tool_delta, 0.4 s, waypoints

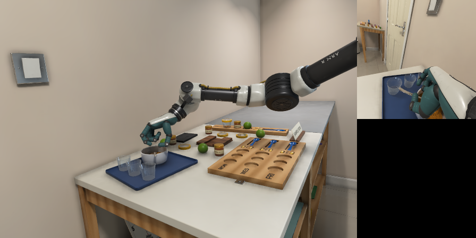R -101 236 746, -19 89 -41, -97 -23 -5, 10, tips 17 29 106, 18 65 107, 7 43 74, -10 39 65, -22 40 59. Base. Camera 316, -1 18 98, 100 7 0

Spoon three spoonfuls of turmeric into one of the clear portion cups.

R520511459500500500501t500500500i500500500m500500500r500501500l500500500 B500500500
